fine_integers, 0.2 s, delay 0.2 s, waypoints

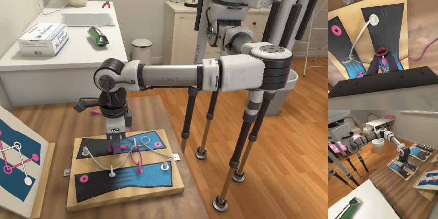R 741 -20 38, 1 0 -100, -59 -81 0, 24. Base. Camera 1027 369 505, -64 -50 -58, -65 76 6
74145,-2000,3756,-29844,9756,-115,2359,0,0,0

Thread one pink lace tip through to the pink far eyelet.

73109,-1110,3887,-29847,9743,-122,2359,-35,34,9
